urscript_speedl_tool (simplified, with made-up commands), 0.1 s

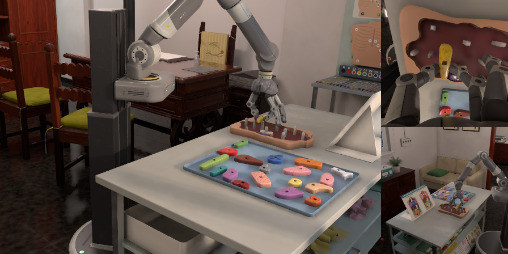R 337 544 1852, 0 100 0, 82 0 -58, 19, tips 0 -23 175, 30 95 176, 0 19 178, -30 95 176. Base. Camera 1450, 1 31 95, 100 -4 0

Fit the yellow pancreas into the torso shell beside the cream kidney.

speedl(in_tool([0.000, 0.000, 0.000, 0.00, 0.00, 0.00]), a=5)
rq_move(247)
set_thumb([0.000, -0.030, 0.020])
set_index([0.000, 0.000, 0.000])
set_middle([0.000, 0.050, 0.030])
set_ring([0.000, 0.000, 0.000])
set_base([0.000, 0.000, 0.00])
